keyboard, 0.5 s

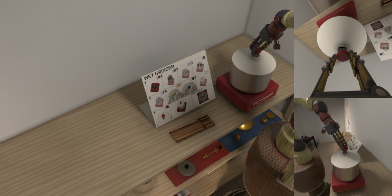R 577 1019 1326, -9 90 43, -98 0 -19, 47. Base. Camera 1360, 0 73 69, 100 1 0

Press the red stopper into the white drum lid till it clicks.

> d1 f11 x9
